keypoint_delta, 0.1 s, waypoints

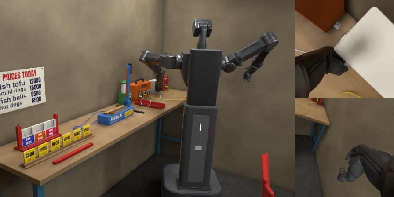R 836 417 2208, 0 100 0, -17 0 99, 17, tips 14 19 90, 14 60 91, 5 37 62, -8 34 55, -18 33 50. L 135 586 2512, 35 62 71, 45 -77 45, 0, tips 8 -35 103, 20 -49 106, 6 -42 103, -9 -35 47, -18 -34 43. Base. Camera 627, 1 26 97, 100 -4 0

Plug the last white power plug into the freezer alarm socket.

R498499500502501495501501504t500499500i501500500m500500500r500499499l500500499 L492501501499497501499498501t507482492i498513495m499506497r501501500l500499499 B500500500
